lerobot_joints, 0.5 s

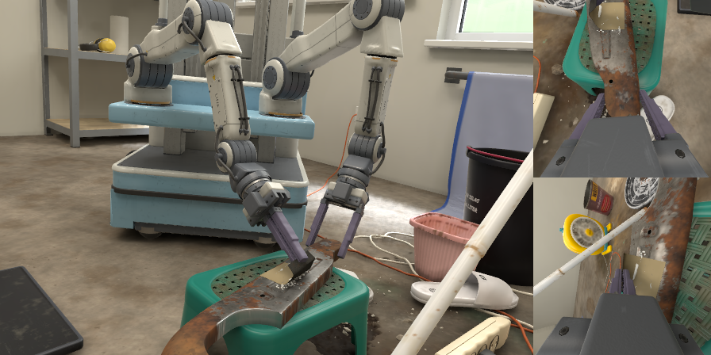R joints -36 66 91 -3 -34 78, 813 215 209, 66 52 -54, -27 -51 -82, 2. L joints 36 54 128 -68 -36 -2, 645 289 163, 47 -33 -82, -55 -83 2, 63. Torso joints 92. Camera 1496 141 512, -97 1 -24, -1 100 9
{"right_j1.pos": -36.3, "right_j2.pos": 65.9, "right_j3.pos": 90.9, "right_j4.pos": -3.0, "right_j5.pos": -34.1, "right_j6.pos": 78.2, "right_grip.pos": 2, "left_j1.pos": 36.2, "left_j2.pos": 54.2, "left_j3.pos": 128.2, "left_j4.pos": -67.6, "left_j5.pos": -35.7, "left_j6.pos": -2.4, "left_grip.pos": 78, "t1.pos": 91.9}

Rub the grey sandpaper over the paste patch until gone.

{"right_j1.pos": -34.9, "right_j2.pos": 68.2, "right_j3.pos": 86.8, "right_j4.pos": -5.3, "right_j5.pos": -32.3, "right_j6.pos": 79.4, "right_grip.pos": 5, "left_j1.pos": 36.0, "left_j2.pos": 54.4, "left_j3.pos": 128.2, "left_j4.pos": -66.8, "left_j5.pos": -35.9, "left_j6.pos": -3.6, "left_grip.pos": 74, "t1.pos": 91.7}
